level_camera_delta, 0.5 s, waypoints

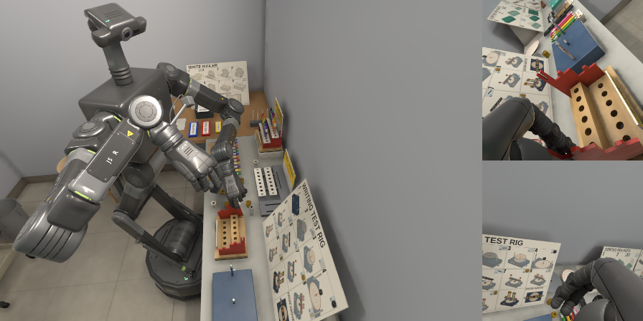R -98 462 425, 12 99 4, 81 -8 -58, 13, tips 15 33 124, 24 61 125, 7 61 125, -10 40 66, -21 39 60. L -61 819 638, 16 99 -3, -23 7 97, 1, tips 14 -37 125, 24 -51 126, 6 -54 125, -10 -43 56, -22 -41 51. Base. Camera 928, -3 67 74, 100 4 0

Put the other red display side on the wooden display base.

R500500499500500500499t500500500i500500500r500500500l500500500 L510515499498500522499t504488496i500501499m500504498r500500500l501501501 B500500500
